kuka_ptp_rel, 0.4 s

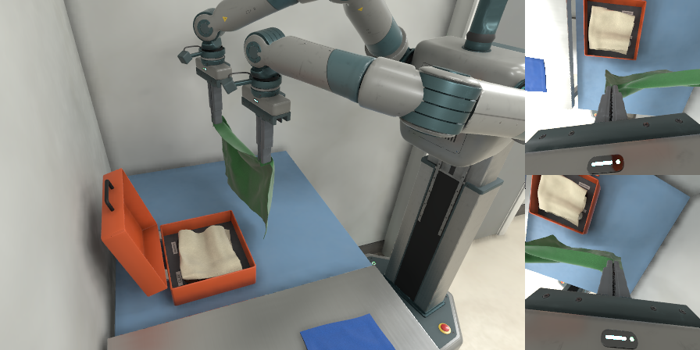R joints 133 -14 139 88 42 64 133, 644 -357 301, 0 0 -100, 5 -100 0, 3. L joints 105 -1 -91 69 -75 94 -107, 631 -105 302, -1 0 -100, 5 -100 0, 2. Torso joints 754. Base. Camera 1011 513 749, -43 -70 -57, -86 51 2

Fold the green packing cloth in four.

R: PTP_REL {A1 -1.55, A2 -0.10, A3 -0.66, A4 -1.17, A5 1.12, A6 0.20, A7 -0.10}
R: GRIP(0.0)
L: PTP_REL {A1 -0.69, A2 -0.30, A3 -0.38, A4 -1.22, A5 -0.55, A6 -0.37, A7 -1.02}
L: GRIP(0.0)
